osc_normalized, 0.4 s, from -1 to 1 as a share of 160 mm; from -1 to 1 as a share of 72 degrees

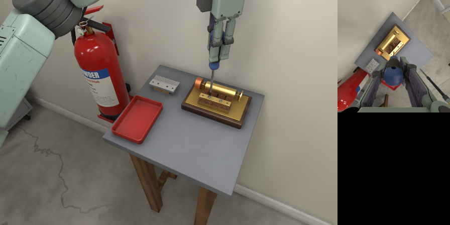R 563 -460 230, 0 0 -100, -95 -32 0, 31. Base. Camera 116 -397 547, 62 8 -78, 7 -100 -5

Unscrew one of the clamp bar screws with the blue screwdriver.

[0.006, -0.012, 0.000, 0.001, 0.001, -0.716, 0.64, 0.000, 0.000, 0.000]
